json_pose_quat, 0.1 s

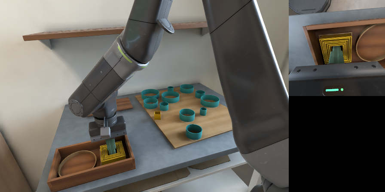R 401 311 33, 0 0 -100, -1 100 0, 0. Base. Camera -43 304 437, 88 -23 -42, -28 -96 -5
{"arm": {"position": [0.401, 0.311, 0.033], "rotation": [0.002, 0.007, -1.000, 0.002], "gripper": 0.000}, "base": [0.000, 0.000, 0.000]}

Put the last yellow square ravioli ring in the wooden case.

{"arm": {"position": [0.403, 0.309, 0.054], "rotation": [0.002, 0.005, -1.000, 0.002]}}
